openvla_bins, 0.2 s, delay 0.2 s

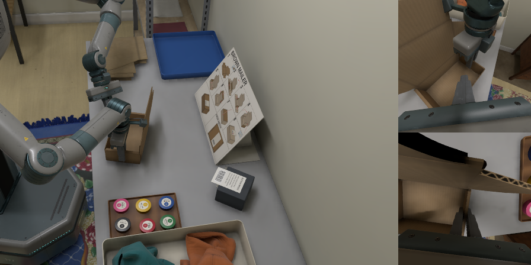R -300 93 1607, -9 66 74, -8 74 -67, 11. L -327 -29 1615, 27 93 24, -73 36 -58, 0. Base. Camera 2092, 9 -67 -74

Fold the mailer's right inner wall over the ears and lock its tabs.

128 128 128 128 128 128 17 126 146 121 123 119 107 0 128 128 128
